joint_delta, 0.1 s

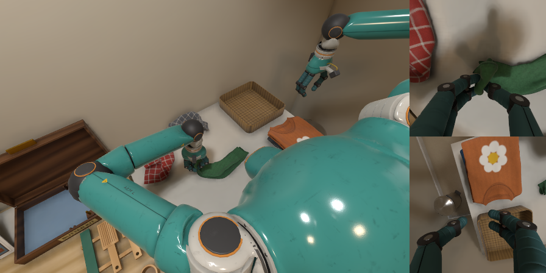R joints 132 109 -119 126 104 -83 -43, 323 -388 1022, 0 -1 -100, 18 98 -1, 37, tips 0 -27 145, 12 27 146, -12 27 146. L joints 82 52 -82 119 -105 82 -32, 374 129 848, 4 7 -100, -47 -88 -8, 0, tips 0 14 145, 12 -3 146, -12 0 146. Torso joints 474. Base. Camera 1 254 1545, 55 -27 -79, -53 -85 -8

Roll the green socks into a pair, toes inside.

R498499499499500502499500t500500500i500500500m500500500 L556396470501484608623500t500492497i500507497m500507497 B500500500
